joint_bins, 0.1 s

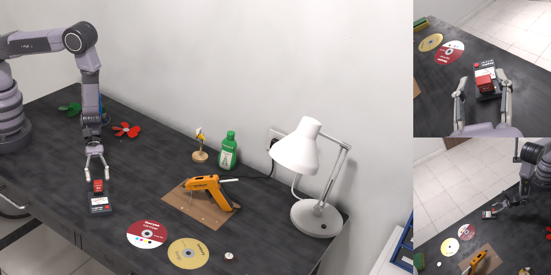R joints 28 65 116 -126 60 0, 343 -342 84, 11 -86 -51, -99 -13 1, 44. Camera 380 -1561 1060, 20 81 -55, 98 -17 10

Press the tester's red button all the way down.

134 121 124 129 109 111 121
